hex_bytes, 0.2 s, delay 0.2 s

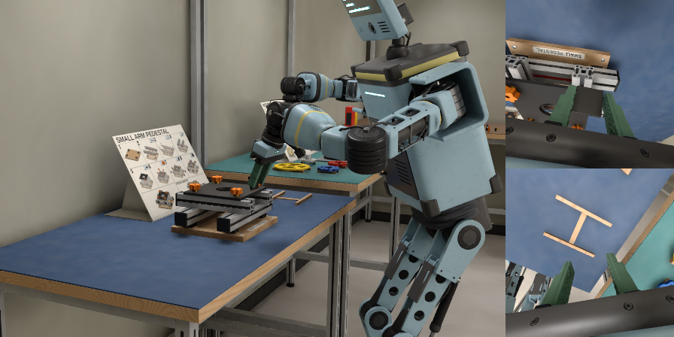R 149 316 2340, 1 100 1, -28 0 96, 48. L 15 351 1775, -33 92 19, -50 -1 -86, 39. Base. Camera 525, 0 17 98, 100 -1 0

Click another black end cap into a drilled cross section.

80080080080080080090D8967C888A7E674C7C0BCB800800800
